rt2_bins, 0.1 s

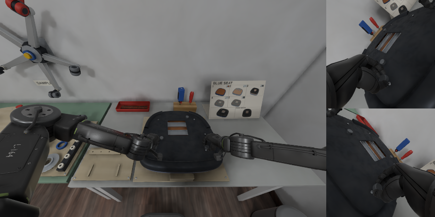R 422 -230 918, 3 2 -100, 95 31 4, 14, tips 13 27 104, 20 52 105, 6 53 105, -8 33 49, -18 33 44. L 421 42 919, 3 -2 -100, -95 31 -4, 13, tips 13 -27 104, 21 -52 105, 6 -54 105, -8 -34 49, -18 -33 44. Base. Head 0 42. Camera 136 -1 1444, 74 0 -67, 0 -100 0

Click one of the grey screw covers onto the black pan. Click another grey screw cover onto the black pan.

0 128 128 128 128 128 128 255 128 128 128 128 128 128 128 128 128 128 129 127 128 129 127 128 128 128 128 128 128 255 128 128 128 128 128 128 128 128 128 128 128 128 128 128 128 128 128 128 128 128
